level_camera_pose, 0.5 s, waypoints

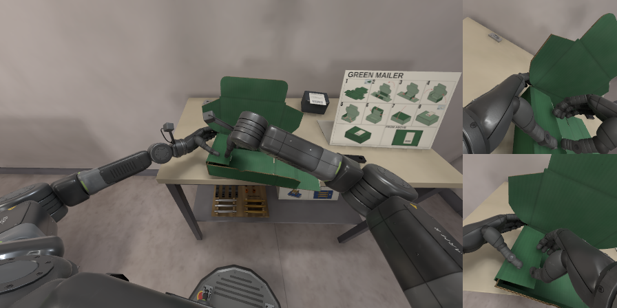R -11 414 410, -32 94 8, 26 0 97, 43, tips 15 18 124, 21 75 125, 4 76 125, -12 76 122, -27 78 109. L -45 423 464, 97 24 -3, -3 -3 -100, 96, tips 15 26 114, 22 -120 116, 3 -120 117, -12 -120 113, -28 -117 92. Base. Head 13 45. Camera 1384, -1 73 68, 100 1 0
R497603352468594508526500597043t500500500i500500500m500500500r500500500l500500500 L489606366597524497497497400096t500500500i500500500m500500500r500500500l500500500 B500500500 E500500

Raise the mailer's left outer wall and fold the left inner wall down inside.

R498606353467594509526500597044t500499500m500501501 L486603370595527487486505401096t497499500i500501501
